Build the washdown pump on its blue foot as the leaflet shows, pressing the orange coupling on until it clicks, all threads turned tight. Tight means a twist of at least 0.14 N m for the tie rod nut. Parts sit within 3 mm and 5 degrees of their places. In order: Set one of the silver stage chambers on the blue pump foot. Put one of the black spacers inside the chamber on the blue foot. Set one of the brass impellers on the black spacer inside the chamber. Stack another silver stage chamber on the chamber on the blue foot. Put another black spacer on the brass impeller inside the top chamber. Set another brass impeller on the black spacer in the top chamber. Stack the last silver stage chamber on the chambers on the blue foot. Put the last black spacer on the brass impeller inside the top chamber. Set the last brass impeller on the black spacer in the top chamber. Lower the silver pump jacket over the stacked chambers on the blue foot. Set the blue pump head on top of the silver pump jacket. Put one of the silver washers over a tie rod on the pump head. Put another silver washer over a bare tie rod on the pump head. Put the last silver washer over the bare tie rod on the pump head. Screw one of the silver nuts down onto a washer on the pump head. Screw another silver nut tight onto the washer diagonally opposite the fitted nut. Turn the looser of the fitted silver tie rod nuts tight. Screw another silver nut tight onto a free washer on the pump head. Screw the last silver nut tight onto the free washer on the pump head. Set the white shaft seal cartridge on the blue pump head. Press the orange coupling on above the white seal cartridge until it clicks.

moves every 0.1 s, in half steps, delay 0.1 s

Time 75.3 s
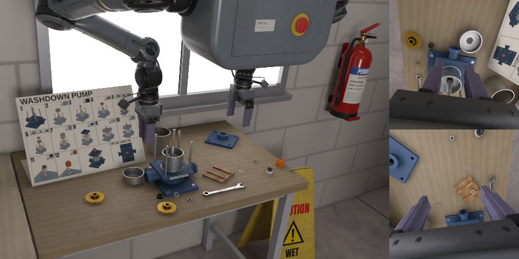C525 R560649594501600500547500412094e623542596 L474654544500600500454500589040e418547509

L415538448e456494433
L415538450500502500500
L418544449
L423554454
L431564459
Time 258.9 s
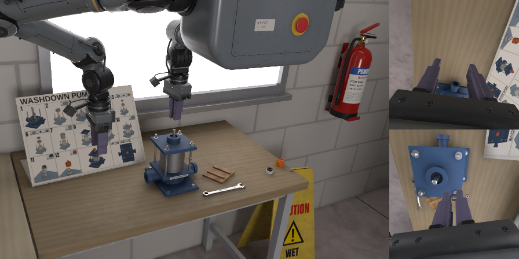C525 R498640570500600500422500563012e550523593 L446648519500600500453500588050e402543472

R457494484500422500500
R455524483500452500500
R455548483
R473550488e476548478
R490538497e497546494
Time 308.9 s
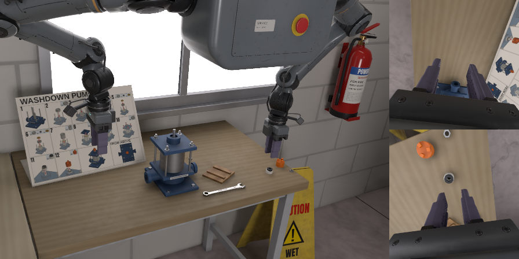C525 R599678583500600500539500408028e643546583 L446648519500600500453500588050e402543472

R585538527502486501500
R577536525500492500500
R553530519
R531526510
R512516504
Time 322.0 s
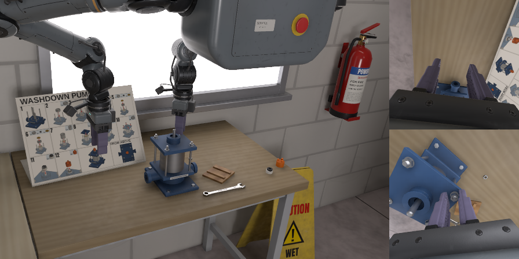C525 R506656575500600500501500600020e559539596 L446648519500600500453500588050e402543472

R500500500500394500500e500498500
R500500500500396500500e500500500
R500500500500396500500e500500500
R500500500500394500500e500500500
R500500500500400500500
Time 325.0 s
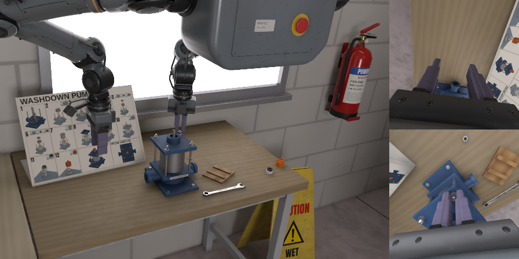C525 R506657576500600501598500480012e573562591 L446648519500600500453500588050e402543472

R499500497500606500500e500500500
R499500497500606500500e499496502
R499500497499606502500e500500500
R499500497499606502500e502500501
R499500497500606500500e500502500
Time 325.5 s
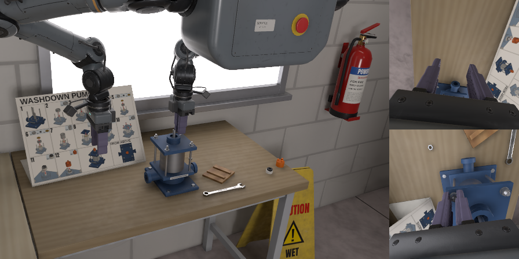C525 R506657576500600500535500406012e573562591 L446648519500600500453500588050e402543472

R498500499500606500500e500500500
R498500499499606502500e503502499
R498500499499606502500e499496502
R498500499500598500500
R500500500500562500500
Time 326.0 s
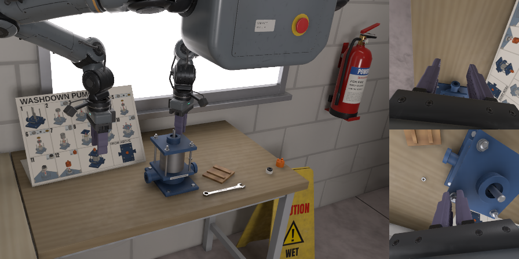C525 R506657575500600500448500414012e573562591 L446648519500600500453500588050e402543472

hold
hold
hold
R500500500500500500508
hold
hold
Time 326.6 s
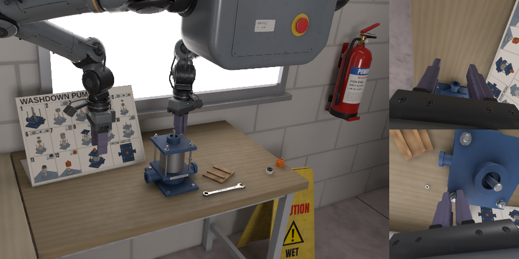C525 R506657575500600500434501425012e573563591 L446648519500600500453500588050e402543472

hold
hold
hold
R500500500500476500500e496486507
R500500500500432500500
R497498501500404500500
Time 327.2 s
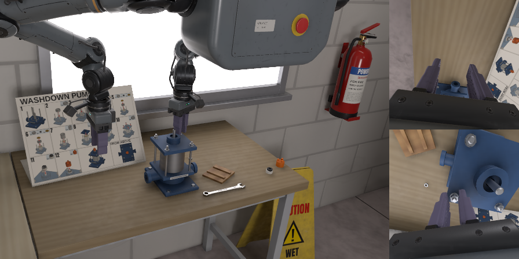C525 R506657575500600501453501412020e572561592 L446648519500600500453500588050e402543472

R498500499500396500500
R500500500498394499500
R500500500498394499500e483466511
R500500500500396500500
R500500500500396500500
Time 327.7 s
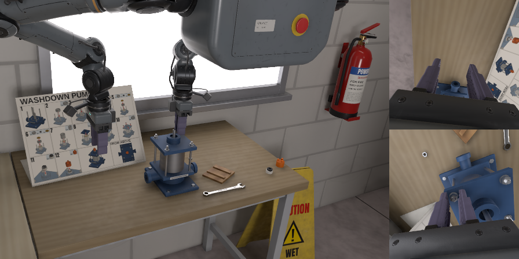C525 R506657575500600500540500408020e569555594 L446648519500600500453500588050e402543472

R500500500500394500500
R500498500500394500500e480464508
R500498500500394500500
R500500500500394500500
R500500500500394500500
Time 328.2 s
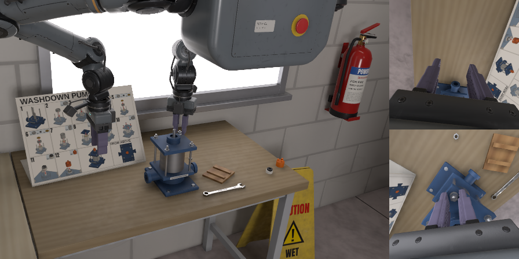C525 R506657575500600500600500495020e563545596 L446648519500600500453500588050e402543472

R500500500500394500500e473464499
R500500500500394500500e476468498
R500500500500394500500e491486500
R500500500500396500500e500500500
R500498500500396500500e506506501
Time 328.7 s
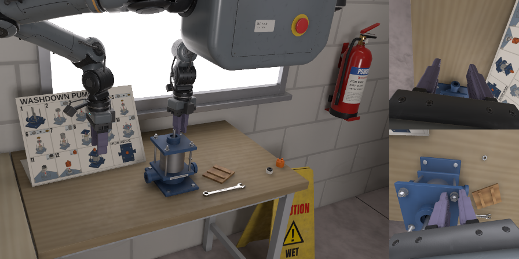C525 R506657575500600500558500582020e559539596 L446648519500600500453500588050e402543472

R500500500500394500500e500500500
R500500500500394500500e500500500
R500500500500394500500e500500500
R500500500500394500500e500498500
R500500500500394500500e500500500
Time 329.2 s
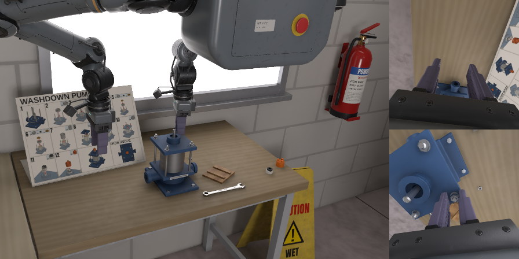C525 R506657575500600500462500592020e559539596 L446648519500600500453500588050e402543472

R500500500500394500500e500502500
R500500500500394500500e494494499
R500500500500394500500
R500500500500418500500
R500500500500462500500
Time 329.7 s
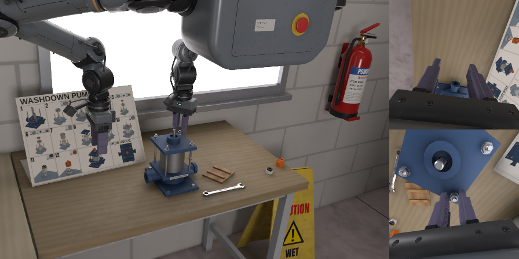C525 R506657575500600500403500524020e556536595 L446648519500600500453500588050e402543472

hold
hold
R502500501500500500490
hold
R500500500
hold
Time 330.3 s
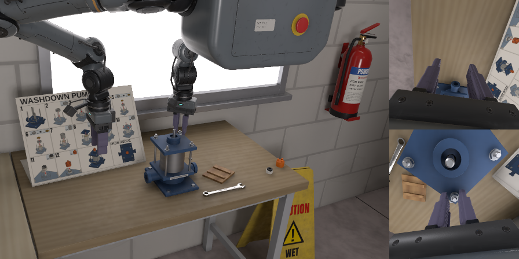C525 R506657575500600500402500520020e556535595 L446648519500600500453500588050e402543472

hold
hold
hold
hold
R500500500500524500497
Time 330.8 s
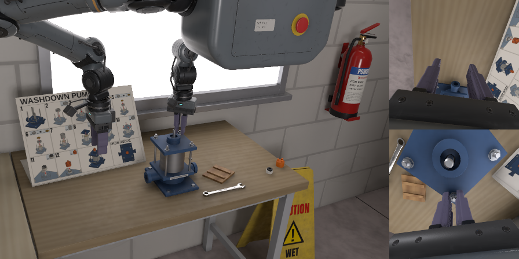C525 R506657575500600500402500520012e556535595 L446648519500600500453500588050e402543472

R500500500500566500500
R500500500500596500500
R500500500500606500500
R500500500500606500500
R501500498500606500500
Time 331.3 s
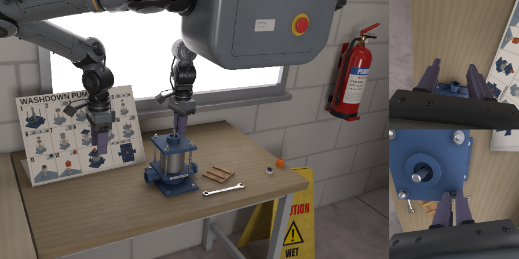C525 R506657575500600501449499586012e562544596 L446648519500600500453500588050e402543472

R501500498500606500500
R501500498499604502500
R501500498499604502500
R501500498498606499500
R501500498498606499500
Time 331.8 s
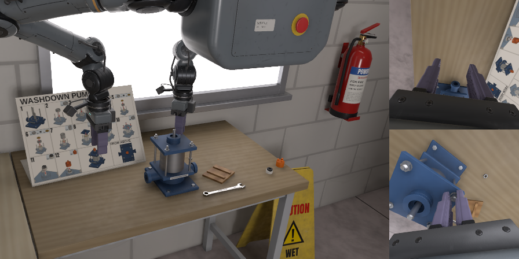C525 R506657575500600501536500593012e567551595 L446648519500600500453500588050e402543472

R501500498500606500500
R501500498500606500500
R501500498500606500500e513522493
R501500498500606500500
R501500498499604502500
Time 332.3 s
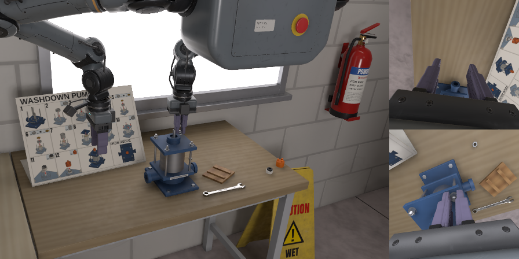C525 R506657576500600501598500519012e571559593 L446648519500600500453500588050e402543472

R501500498499604502500e507512495
R501500498500606500500
R501500498498606499500e498500499
R501500498498606499500e497496501
R501500498500606500500e496494503
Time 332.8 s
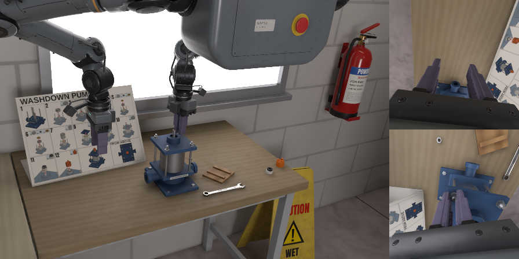C525 R506657575500600500561500421012e573563591 L446648519500600500453500588050e402543472

R501500498500606500500e500502500
R501500498500606500500e500500500
R500500500500606500500e501504498
R500500500499606502500e500500500
R500500500499606502500e499498502
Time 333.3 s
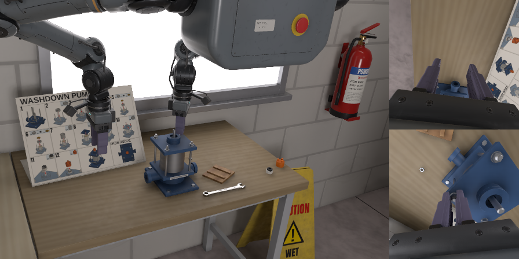C525 R506657575500600500466500406012e573563591 L446648519500600500453500588050e402543472

R500500500500582500500e496492503
R500500500500538500500
hold
hold
R500500500500500500500
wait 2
R500500500500500500508
hold
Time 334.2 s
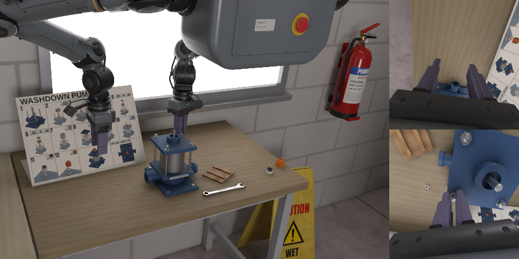C525 R506657575500600500434500425012e573562591 L446648519500600500453500588050e402543472

hold
hold
hold
hold
R500500500500476500500
R500500500500434500500
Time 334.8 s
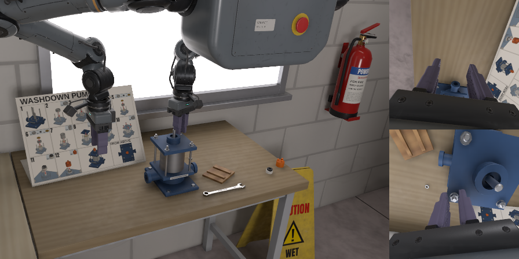C525 R506657575500600500439500420020e573561591 L446648519500600500453500588050e402543472

R498500499500404500500e484472512
R500500500500394500500
R500498500500394500500
R501498498500394500500
R500500500500394500500e482468508
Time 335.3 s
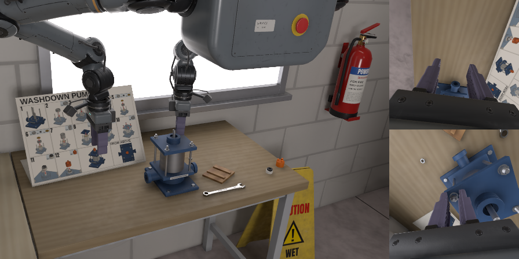C525 R506657575500600500531500405020e569554594 L446648519500600500453500588050e402543472

R499500502501394498500
R500500500501394498500
R501500498500396500500e479466505
R502500501500396500500
R499498502500394500500
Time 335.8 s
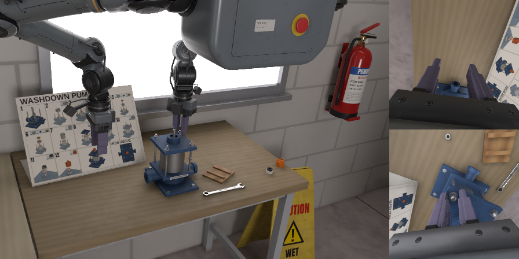C525 R506657575500600501594500465020e564547596 L446648519500600500453500588050e402543472

R498500499498394499500
R500500500500394500500
R500500500500394500500e487482500
R500500500500394500500e502500501
R500500500500394500500e500500500
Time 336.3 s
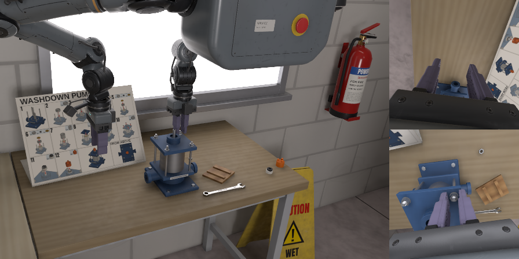C525 R506657575500600500573500569020e559540596 L446648519500600500453500588050e402543472

R500500500500396500500e500498500
R500500500500394500500e500500500
R500500500500394500500e506506501
R500500500500394500500e500500500
R500500500500394500500e494496499
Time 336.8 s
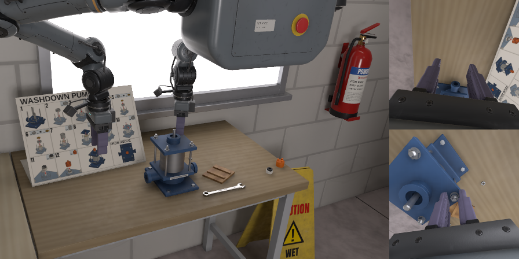C525 R506657575500600500481500598020e559540596 L446648519500600500453500588050e402543472

R500500500500394500500e500500500
R500500500500394500500e500500500
R500500500500394500500e500500500
R500498500500394500500
R500500500500418500500
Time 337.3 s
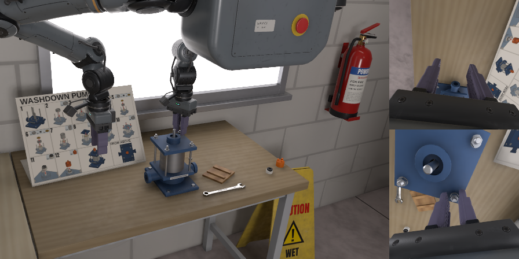C525 R506657575500600500407500536020e558538596 L446648519500600500453500588050e402543472

R500500500500462500500
hold
hold
R500500500500500500488
hold
hold
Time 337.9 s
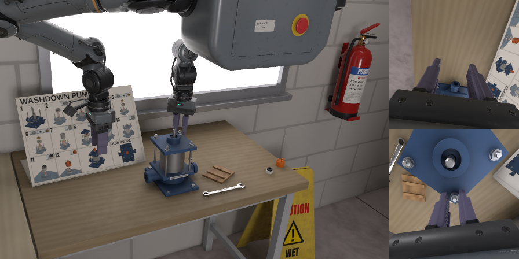C525 R506657575500600500402500520020e557537595 L446648519500600500453500588050e402543472

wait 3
R500500500500500500495
hold
hold
R500500500500546500500
R500500500500592500500
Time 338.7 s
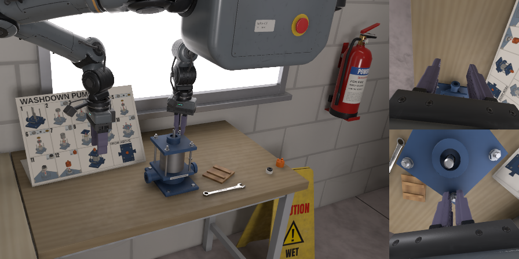C525 R506657575500600500403500524012e557537595 L446648519500600500453500588050e402543472

R501500498500606500500
R501500498500608500500
R501500498500610500500
R501500498499608502500
R501500498499608502500
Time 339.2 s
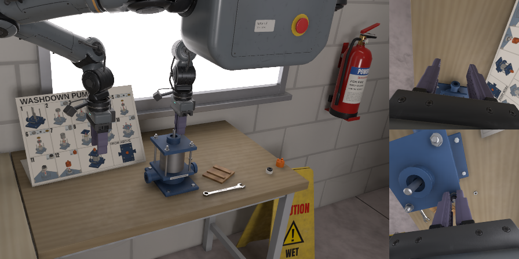C525 R506657575500600501480499598012e565548596 L446648519500600500453500588050e402543472

R501500498500608500500
R501500498498608499500
R501500498500608500500
R501500498500608500500
R501500498500608500500
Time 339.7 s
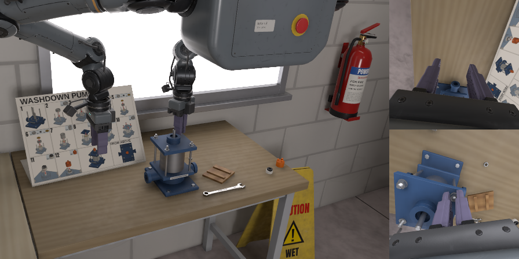C525 R506657575500600501574499568012e570557593 L446648519500600500453500588050e402543472

R501500498499608502500
R501500498499610502500
R501500498500610500500e510522490
R501500498498608499500e501504498
R501500498498608499500e500498500
